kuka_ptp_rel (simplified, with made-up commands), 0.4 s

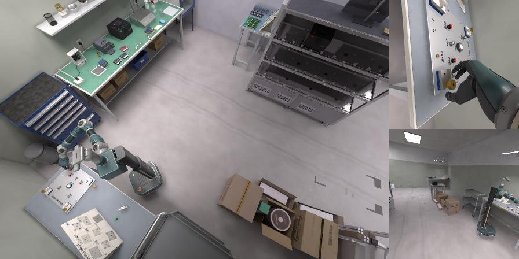R joints 62 78 -78 97 111 -39 -81, 529 -332 910, 39 -11 -91, 25 97 -1, 51, tips 15 17 125, 25 89 125, 6 77 125, -10 41 66, -22 39 59. Torso joints 722. Base. Camera -442 621 2585, -21 -36 -91, -87 49 1

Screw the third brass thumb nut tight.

PTP_REL {A1 0.73, A2 -1.18, A3 0.07, A4 1.06, A5 -1.80, A6 -1.97, A7 2.27}
GRIP(44.9)
SET_index({index_x -1.1, index_y -3.8, index_z -0.1})
SET_base({forward 0.0, left -0.1, turn_left -0.08})
